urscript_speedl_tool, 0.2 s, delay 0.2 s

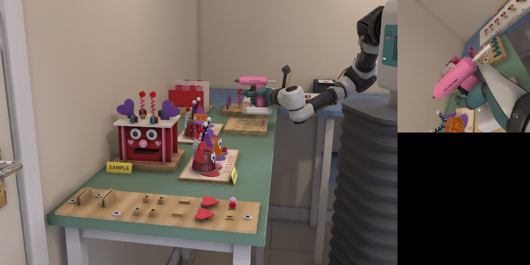R 180 299 1667, -97 7 24, 25 12 96, 0, tips 16 20 124, 20 33 103, 5 37 103, -9 24 74, -18 24 84. Base. Camera 434, 0 27 96, 100 0 0

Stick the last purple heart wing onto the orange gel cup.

speedl(in_tool([0.047, 0.008, 0.064, -0.20, 0.50, 1.25]), a=5)
rq_move(255)
set_thumb([0.000, 0.000, 0.000])
set_index([0.000, 0.000, 0.000])
set_middle([0.000, 0.000, 0.000])
set_ring([0.000, 0.000, 0.000])
set_little([0.000, 0.000, 0.000])
set_base([0.000, 0.000, 0.00])
